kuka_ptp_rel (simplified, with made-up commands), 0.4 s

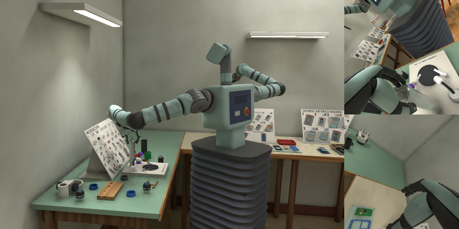R joints -49 82 81 119 128 -93 37, 304 -477 424, 0 0 -100, 100 6 0, 81, tips 13 -10 103, 18 89 104, 3 90 105. L joints 44 63 -36 83 145 -112 -54, 444 315 173, -1 0 -100, 39 92 0, 40, tips 13 -12 104, 19 -65 105, 5 -64 105. Torso joints 278. Base. Camera -828 1377 631, 66 -73 -17, -74 -67 2

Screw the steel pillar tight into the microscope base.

R: PTP_REL {A1 0.03, A2 0.18, A3 -0.15, A4 -0.21, A5 -0.05, A6 0.09, A7 -0.09}
L: PTP_REL {A1 -15.79, A2 7.76, A3 9.91, A4 17.52, A5 -24.96, A6 36.31, A7 28.60}
L: GRIP(39.5)
L: SET_thumb({thumb_x -0.5, thumb_y -1.9, thumb_z 0.3})
